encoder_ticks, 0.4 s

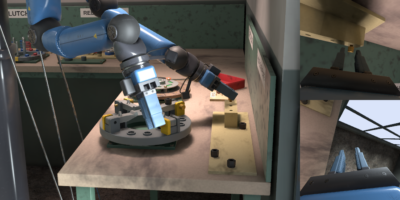R joints 50 -8 111 0 -78 114, 336 -521 158, 27 -32 -91, 22 -90 39, 30. L joints -36 26 40 -63 -33 81, 638 -58 85, 82 0 -57, 0 100 0, 30. Torso joints 845. Base. Camera 228 -1557 511, 9 96 -28, 99 -10 -2
2617,1956,3313,2048,1159,3349,30,1637,2341,2502,1335,1671,2969,30,845,0,0,2048

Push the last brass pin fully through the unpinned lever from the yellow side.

2617,1957,3313,2047,1159,3349,30,1639,2346,2491,1334,1677,2977,0,845,0,0,2048
